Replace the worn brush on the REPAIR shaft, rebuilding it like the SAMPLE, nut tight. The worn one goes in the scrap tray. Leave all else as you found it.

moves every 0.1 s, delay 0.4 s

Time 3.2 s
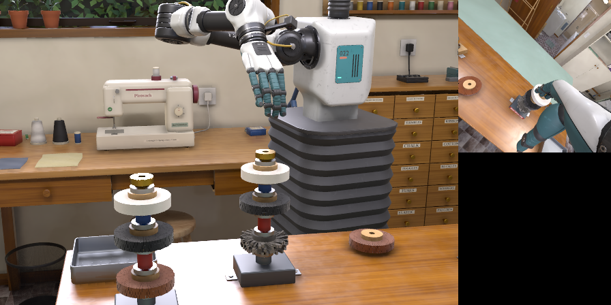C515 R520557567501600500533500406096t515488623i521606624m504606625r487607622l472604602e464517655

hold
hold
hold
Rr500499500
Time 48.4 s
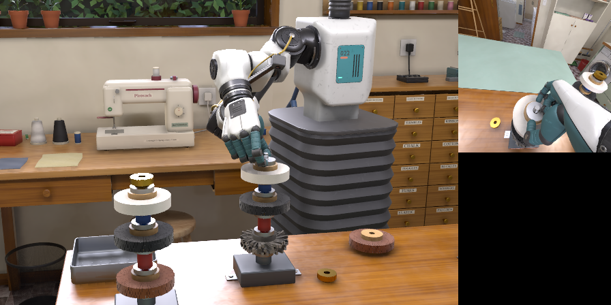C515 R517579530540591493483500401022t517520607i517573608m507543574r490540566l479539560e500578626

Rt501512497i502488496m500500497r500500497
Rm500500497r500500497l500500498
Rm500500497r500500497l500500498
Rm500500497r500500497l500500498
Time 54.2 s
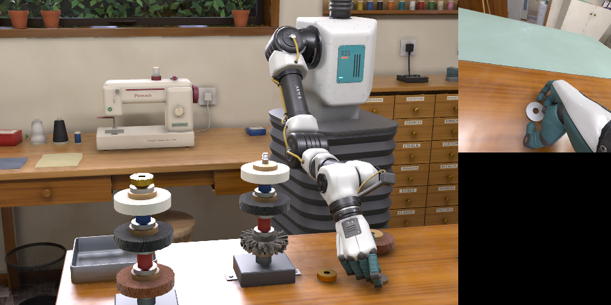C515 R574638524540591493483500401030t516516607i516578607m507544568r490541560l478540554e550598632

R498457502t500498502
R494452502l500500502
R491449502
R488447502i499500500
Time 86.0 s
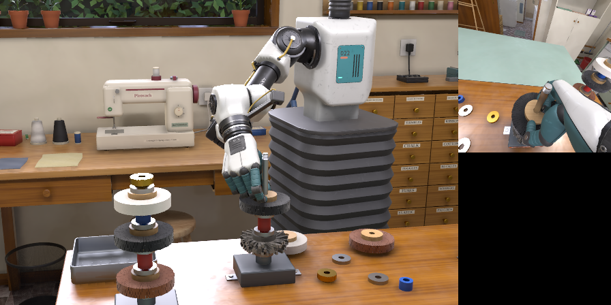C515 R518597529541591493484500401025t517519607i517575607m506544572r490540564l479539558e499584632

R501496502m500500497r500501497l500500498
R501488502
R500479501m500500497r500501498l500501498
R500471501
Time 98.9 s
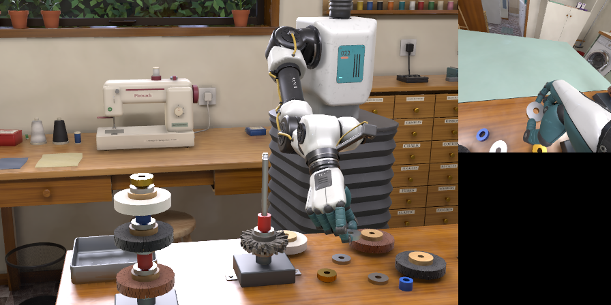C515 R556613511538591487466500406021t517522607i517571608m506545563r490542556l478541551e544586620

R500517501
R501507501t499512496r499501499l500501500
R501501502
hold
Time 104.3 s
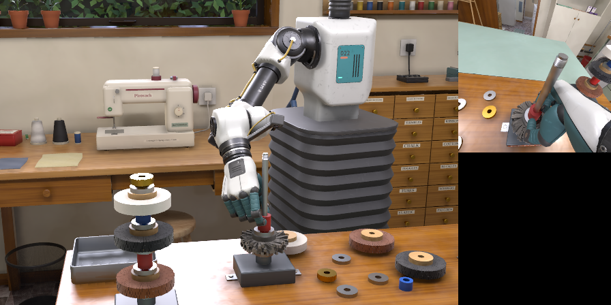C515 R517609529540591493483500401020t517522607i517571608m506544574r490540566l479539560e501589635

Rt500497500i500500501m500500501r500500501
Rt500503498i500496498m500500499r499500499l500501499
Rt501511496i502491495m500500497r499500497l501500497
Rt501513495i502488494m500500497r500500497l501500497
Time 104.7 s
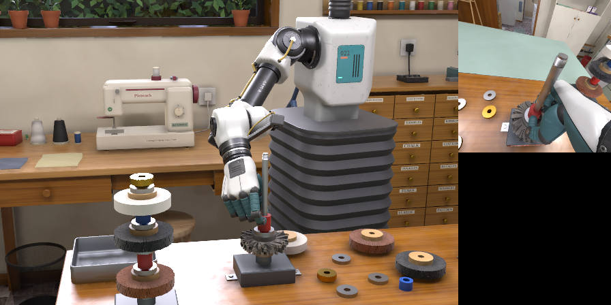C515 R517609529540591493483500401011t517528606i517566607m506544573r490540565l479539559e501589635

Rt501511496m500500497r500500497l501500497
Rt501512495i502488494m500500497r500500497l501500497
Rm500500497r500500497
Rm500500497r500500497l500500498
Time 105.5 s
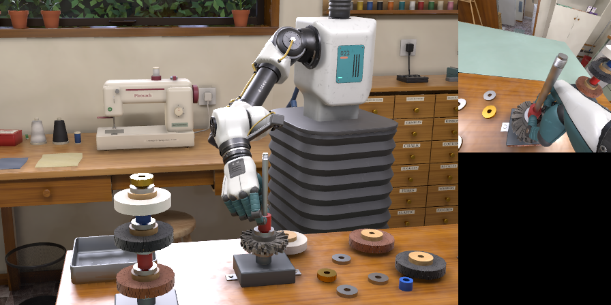C515 R517609529540591493483500401010t518528606i518564607m506544569r490540561l479539555e501589635

R501465501
R501464501m500501498r500501499l500501499
R501463501
R501463502
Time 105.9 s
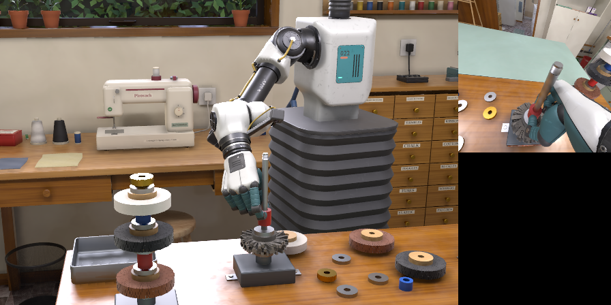C515 R517605529540591493483500401010t518529606i518564608m506544565r490541558l479539553e500587634

R501463502r499501499l500501500
R501464501
R501464501
R501464501
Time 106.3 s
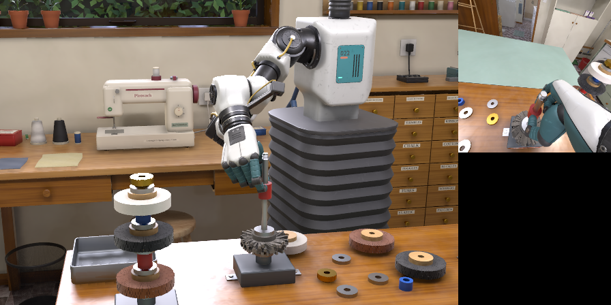C515 R517590529540591493483500401011t518528606i518564608m506545563r490542557l478541551e499582630

R503465502
R512467502
R524472503500501500500
R539482504500502500500
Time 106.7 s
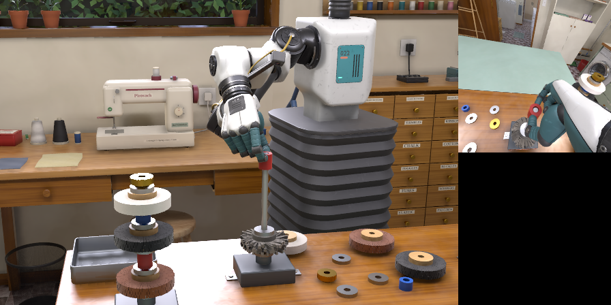C515 R517575529540591493483500401011t518529606i517564608m506545562r490543556l478542551e501576625

R551491505500503500500
R556497505500503500500
R556501505500503500500
R552510505500503500500
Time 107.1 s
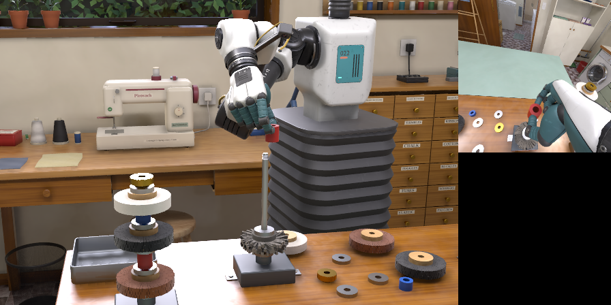C515 R522562530540591493482500402011t518529606i517564608m506545562r490543556l478542551e507572618

R547521504500504500500
R535535504500504500500
R523546503500504500500
R511552502500504500500
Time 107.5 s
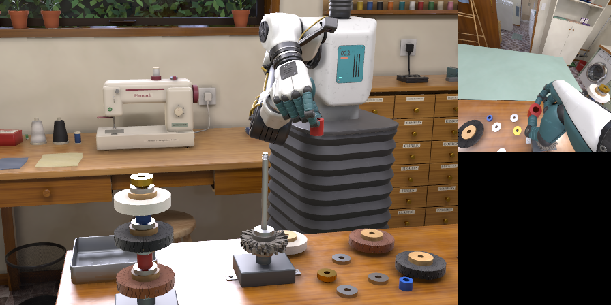C515 R544561531540591491478500402011t518529606i517564608m506545562r490543556l478542551e528576614

R505553502500503500500
R503554502500503500500
R503553501500503500500
R504554501500503500500
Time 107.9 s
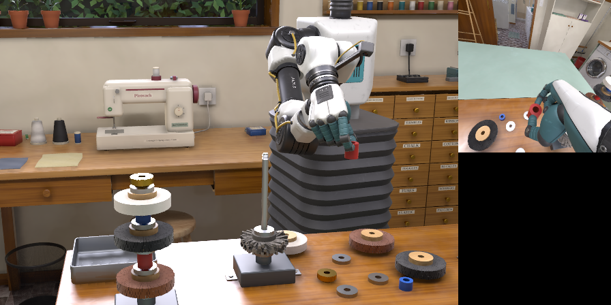C515 R560576532539591489472500404011t518529606i517564608m506545562r490543556l478542551e542586620

R504553502499503500500
R503552502499503500500
R502549502500503500500
R501542502
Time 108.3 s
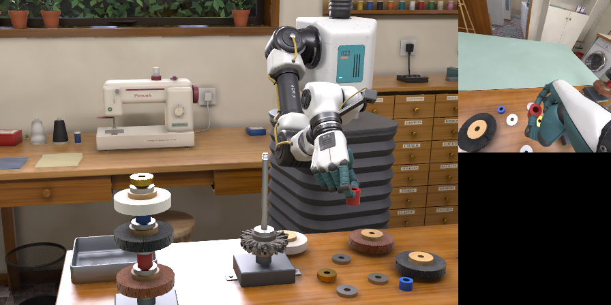C515 R561599532539591487468500405011t518529606i517564608m506545562r490543556l478542551e543597630

R501533501
R500522501
R500512501
R501505501
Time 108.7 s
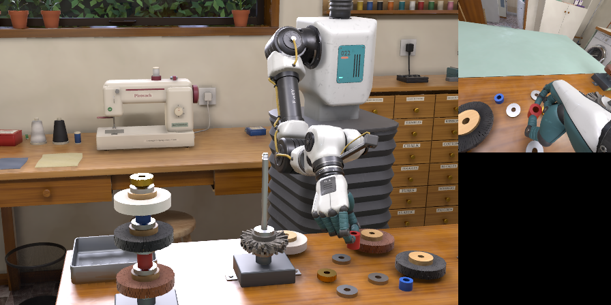C515 R562622532538591486464500407011t518529606i517564608m506545562r490543556l478542551e543604639

hold
hold
hold
Rt499506497i501493497
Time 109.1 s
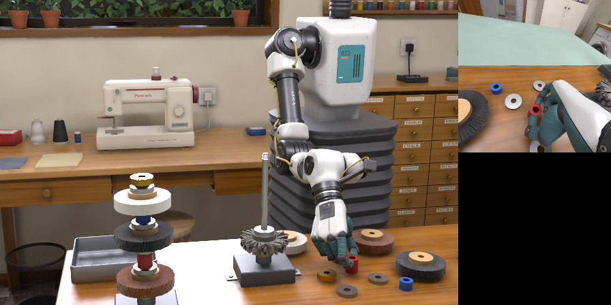C515 R562634532538591485463500407011t518529606i517564608m506545562r490543556l478542551e543606641

Rt499500500i500499500
Rt500498500i500502500
Rt500495502i499504500
Rt500493501i499507500m500499503r500499502l500499501
Rt499495499i499506499m500499507r501497503l500500503
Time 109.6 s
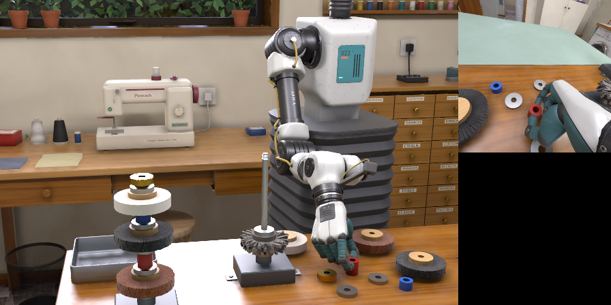C515 R562634532538591485463500407011t518529606i517564608m506545562r490543556l478542551e544606641

R500498502t500498499i500503500m500498507r500498506l500499503
Rm500500506r500499504l501498505
R500492501t500501500i500499500m500500505r500500503l501498504
R501480501r500500502l500500503
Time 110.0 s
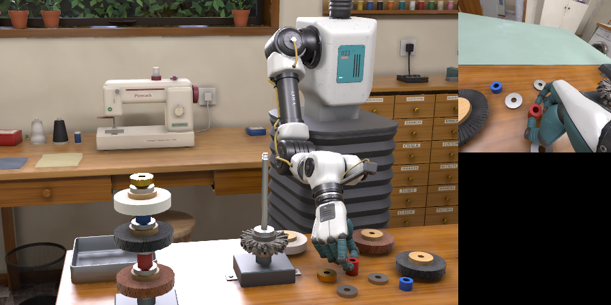C515 R562634532538591485463500407017t517524608i517569608m506544563r490542556l478541551e544606641

R501467501t499494500i499506499r500500502l500500502
R500459501m500500501r500500502
R499451501500499500500r500500502l501500501
R499447501500497500500i500502500r500500502l501500501
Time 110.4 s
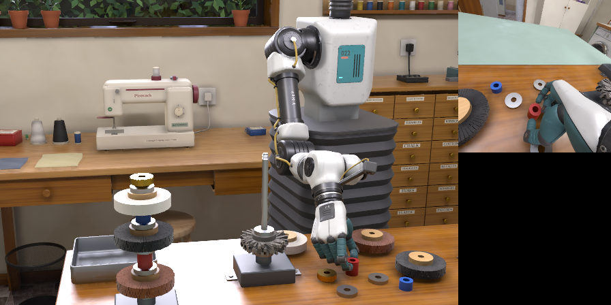C515 R562633532538591485463500407020t517522607i517572608m506543572r490540562l478539557e543606641

R498445501500496500500
R498445501500496500500
R498444501500496500500
R499444501500496500500
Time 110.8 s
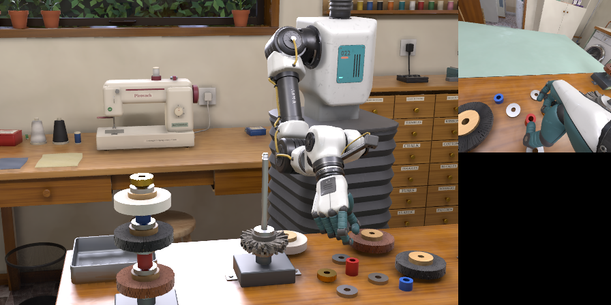C515 R562617532538591485464500407028t516516607i516577607m506543574r490540564l478539559e543603637

R496445500500496500500
R489447500500496501500
R478452500500496500500
R466462499500496500500
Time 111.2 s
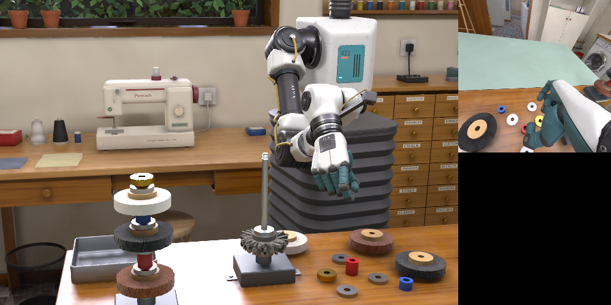C515 R561594532539591487469500405029t516516607i516578607m506543574r490540566l479539559e543596628

R455475498500496500500
R449487498500496500500
R448495498500497500500
R448499498500497500500
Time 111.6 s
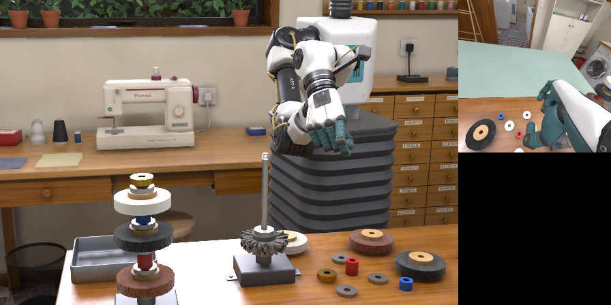C515 R556573532539591490475500403029t516516607i516578607m506543574r490540566l479539559e539585619

R453505499499497500500
R461514499499498500500
R475526500500499500500
R490534500
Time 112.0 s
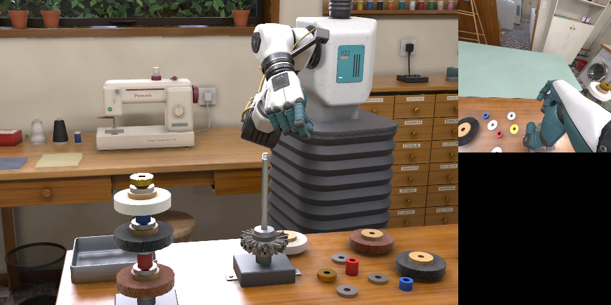C515 R535566530540591492480500402029t516516607i516578607m506543574r490540566l479539559e518577617

R499538501
R501539501
R501539502
R501540502
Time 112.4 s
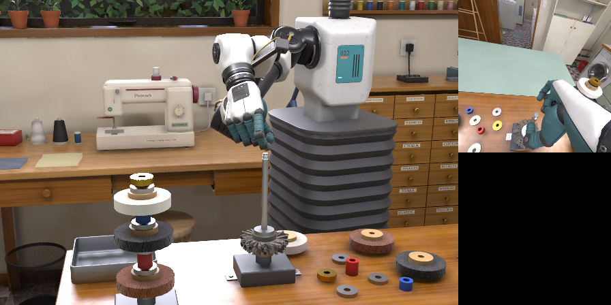C515 R518573529540591493483500401029t516516607i516578607m506543574r490540566l479539559e502575623

R501539501
R500539501
R501535502
R501529502
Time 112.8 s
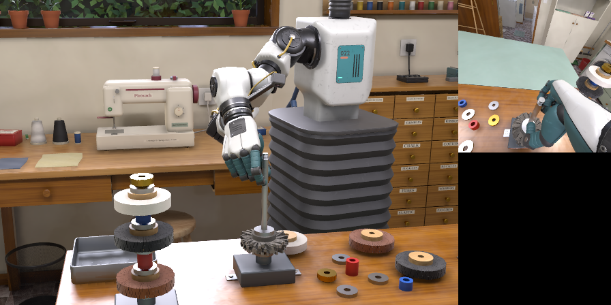C515 R517590529540591493483500401029t516516607i516578607m506543574r490540566l479539559e499582630

R501520501
R501514501
R501507501
hold
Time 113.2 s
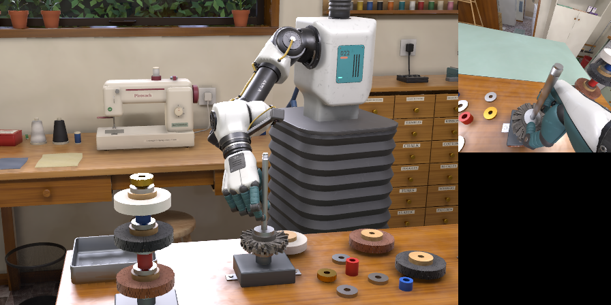C515 R517608529540591494483500401029t516516607i516578607m506543574r490540566l479539559e501588634

hold
Rt500505499i500494500
Rt500506500i500499500
Rt500505499i500495499m500500499r500500499l500500499
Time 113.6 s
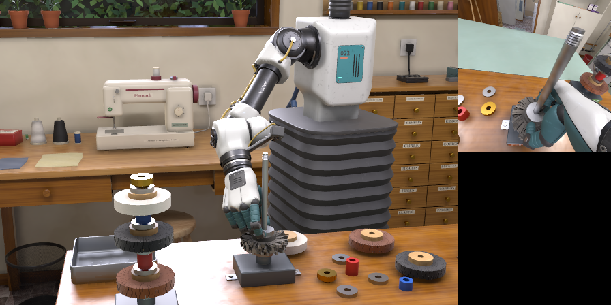C515 R518615529540591493483500401029t516516607i516578607m506543574r490540566l479539559e502590636

Rt500498500i500495500m500501500r500500501l500500501
Ri500496501r500500501
Rm500500501l500500501
Rt500504499i500497499m500500499r500500499l500500499
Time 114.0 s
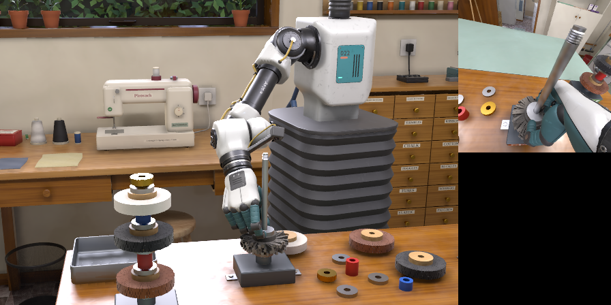C515 R518615529540591493483500401023t516520607i516575607m506543574r490540566l479539559e502590636

Rt501511498i502492497m500500497r500500497l501500497
Rt501514497i502489495
Rm500500497r500500497l501500497
Rt501513496i502487495m500500497r500500497
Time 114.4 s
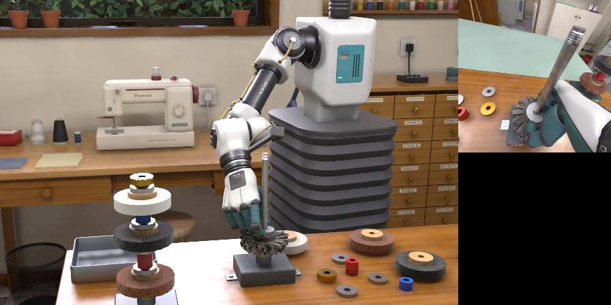C515 R518615529540591493483500401024t516518606i517571608m506544574r490540566l479539560e502590636

Rm500500497r500500497l500500498
Rm500500497r500500497l500500498
Rm500500497r500500497l500501498
hold
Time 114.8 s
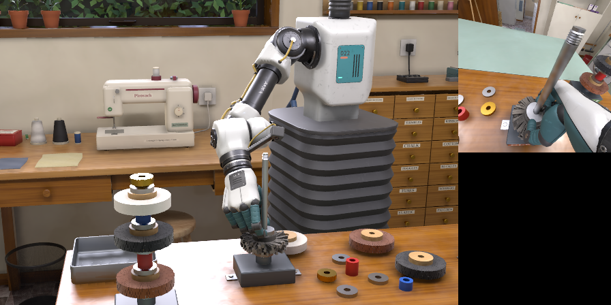C515 R517615529540591493483500401021t516521607i517570607m506544570r490540563l479539557e502590636

R501497501m500500497r500501498l500501498
R501488501
R501476502
R501467502m500501498r500501499l500501498
R501464502
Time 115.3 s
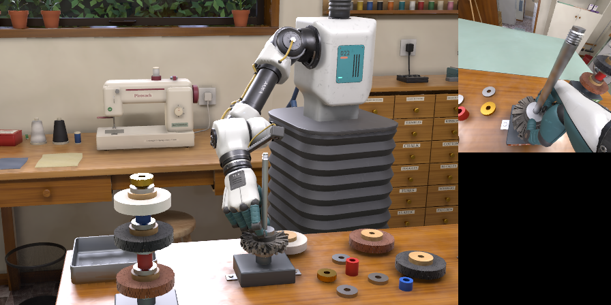C515 R517615529540591493483500401020t517521607i517570608m506544566r490540559l479540554e502590636

R500462501
R500462501r499501499
R501462501
R501462501
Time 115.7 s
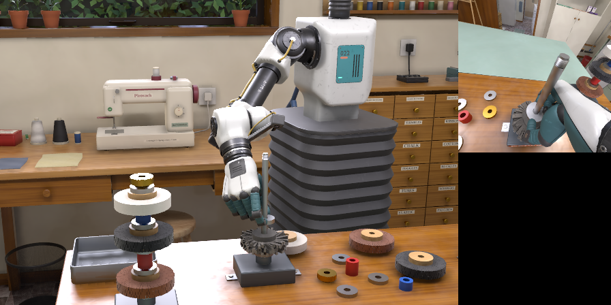C515 R518607529540591493483500401020t517521607i517570608m506544563r490541558l478541552e501588634

R501462502
R501462502
R501462502
R499462501
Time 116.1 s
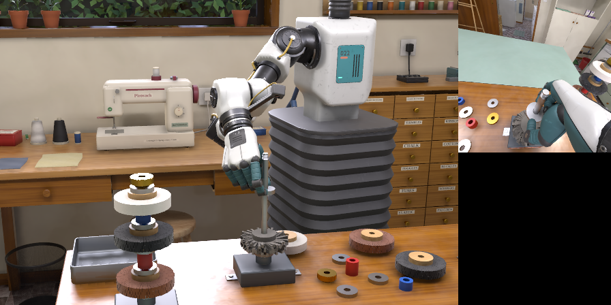C515 R517592529540591493483500401021t517522607i517570608m506545562r490542556l478542551e500583630

R490466499
R479472497500502500500
R464483495500503500500
R453495493500504500500
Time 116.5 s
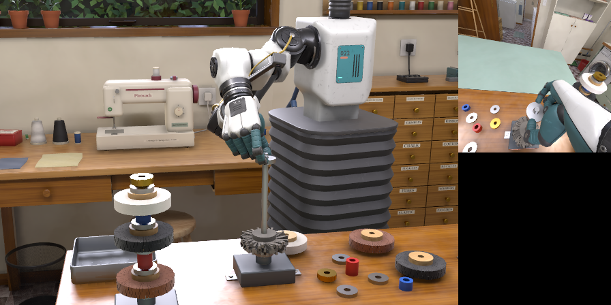C515 R517576529540591493483500401021t517522607i517570608m506545562r490542556l478542551e501577625

R451510493499505500500
R455522493499506500500
R469536496500505500500
R482545498500504500500
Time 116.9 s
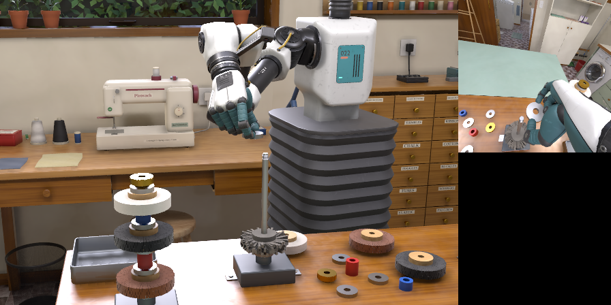C515 R508565527540591493481500402021t517522607i517570608m506545562r490542556l478542551e499568621

R494551500500504501500
R499552502499504501500
R501553502499504500500
R501552502500504500500
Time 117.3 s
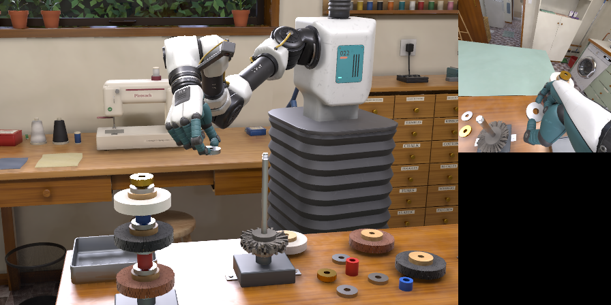C515 R490575524540591490474500403021t517522607i517570608m506545562r490542556l478542551e493566624

R501554502500503500500
R502553502500503500500
R501551502500503501500
R501548502
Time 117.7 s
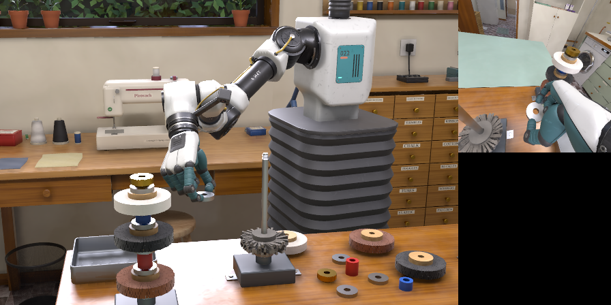C515 R488598523539591487469500405021t517522607i517570608m506545562r490542556l478542551e492575630

R501540502499501500500
R501532502499501500500
R501521501
R501512501
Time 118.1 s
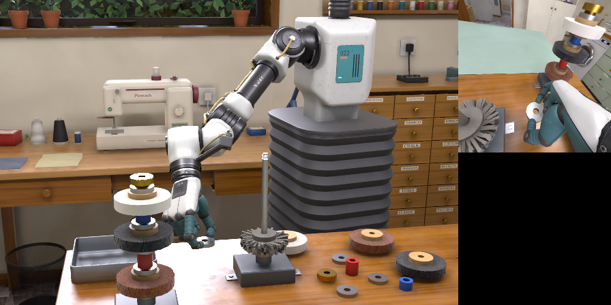C515 R488621523538591486464501407021t517522607i517570608m506545562r490542556l478542551e496583632

R501503502
R501499502
hold
hold
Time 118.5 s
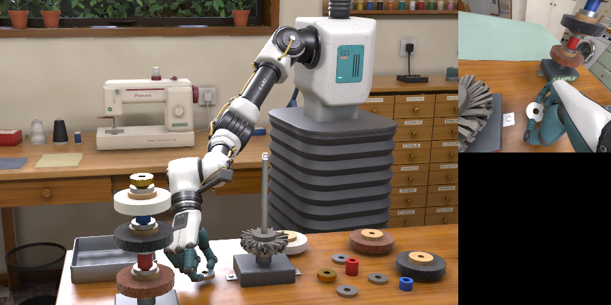C515 R488637523538591485463500407021t517522607i517570608m506545562r490542556l478542551e501586631

Rt500510497i501490497r500501499
Rt500503499i500496499r500501500
Rt500499500i500501500r500499500
Rt500496500i500503500r500499500
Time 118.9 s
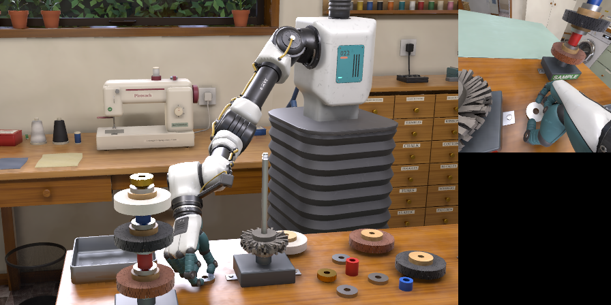C515 R488638523538591485463500407021t517522607i517570608m506545562r490542556l478542551e502586631

Rt499495500i500505499
Rt498494501i499507500m500499505r500500503l500499504
Rt499497500i499505500m500498507r500499504l500499503
Rt500499500i499502500m500499509r500499507l501498505
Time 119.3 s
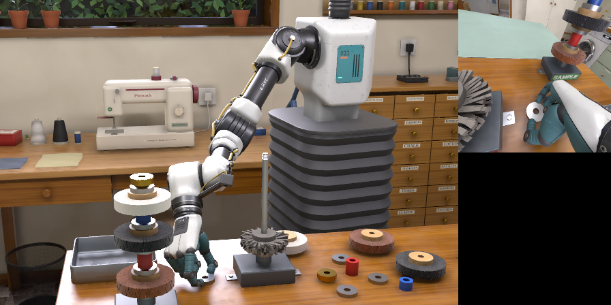C515 R488638523538591485463500407022t517521607i517572608m506545562r490542556l478542551e502586631

R501496502m500500506l500500503
R501485502t500501500m500500504r500500504l500500503
R500472502t499498502i499502503m500500502l500500503
R500460502r500500502l500500502
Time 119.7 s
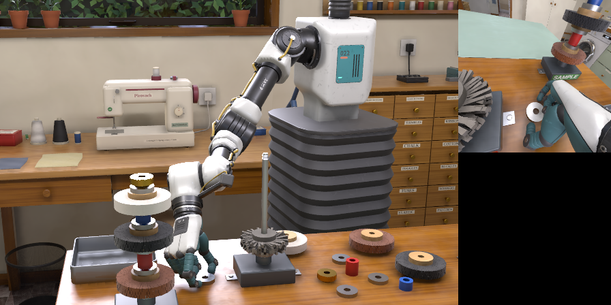C515 R488638523538591485463500407030t516515607i516578608m506543568r490541560l478540554e502586631

R501454502500499500500m500500501l501500501
R501447501500498500500l501500501
R501443501500497500500
R501441501500496500500l500499501
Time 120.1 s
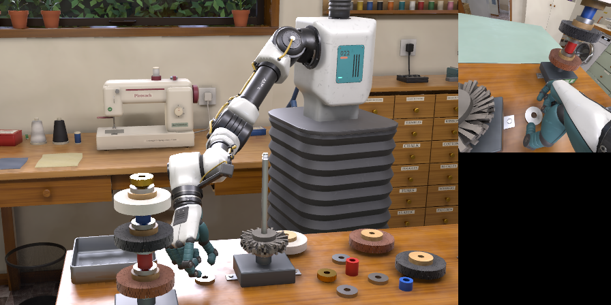C515 R488631523538591485463500407031t515515608i515580609m506543573r490541565l478540558e500585632

R500443502500496500500
R500443501500497500500
R501442501500497500500
R505443502500496500500
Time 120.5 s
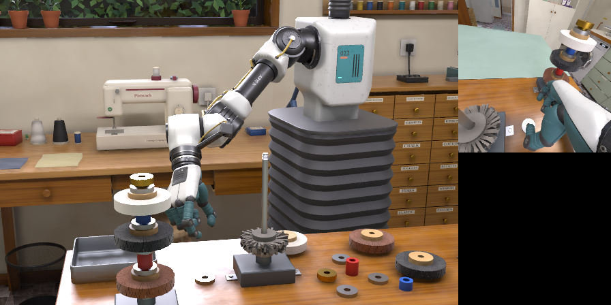C515 R488609523538591486466499406033t515513609i515580611m506543574r490540566l479540559e494580632

R511445504500495499500
R524453506500495499500
R537462508500495500500
R548478510500495500500
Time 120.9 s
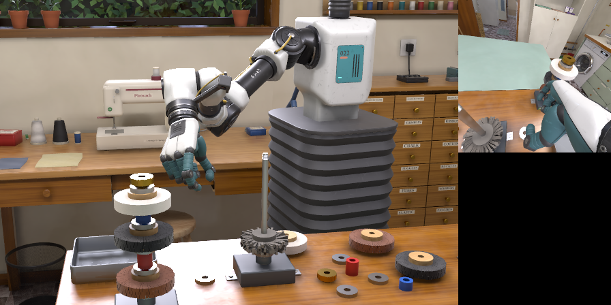C515 R488585523539591488471499404033t515513609i515580611m506543574r490540566l478539560e492572628

R551491511500495500500
R545508510501496500500
R535520508500497500500
R520532505500498500500
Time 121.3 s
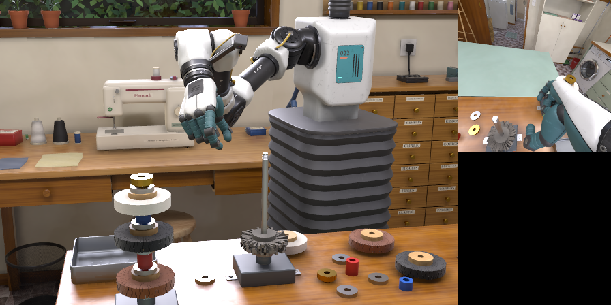C515 R500567526540591490478499403033t515513609i515580611m506543574r490540566l478539560e495566623

R506538503
R501541501
R500541501
R501541501
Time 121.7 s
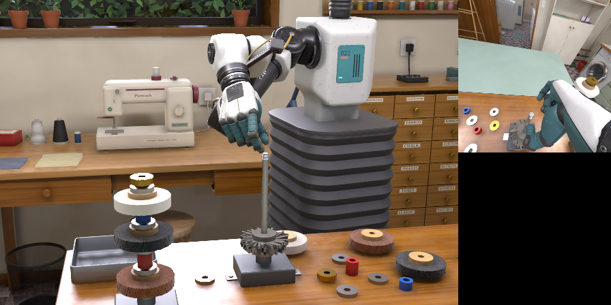C515 R517573529540591493483500401033t515513609i515580611m506543574r490540566l478539560e501574623

R501541502
R501541502
R500540501
R500534501
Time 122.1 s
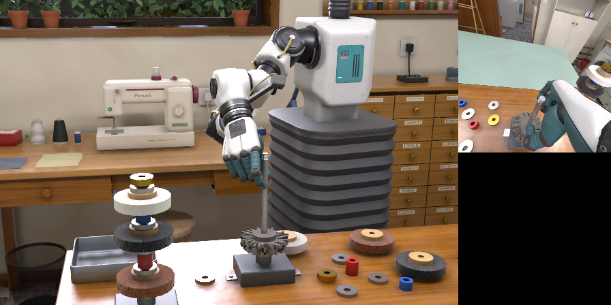C515 R517591529540591493483500401033t515513609i515580611m506543574r490540566l478539560e499582629

R501527501
R501519502
R501511502
R500504501
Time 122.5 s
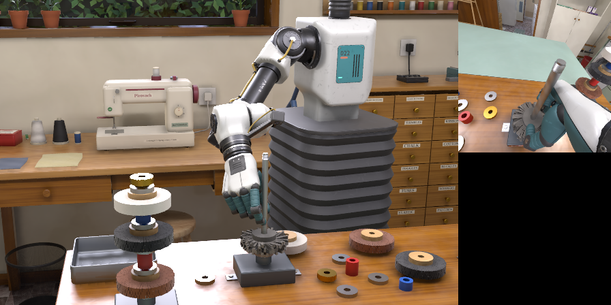C515 R517609529540591493483500401033t515513609i515580611m506543574r490540566l478539560e500588634

hold
hold
Rt501505498i501495497
hold
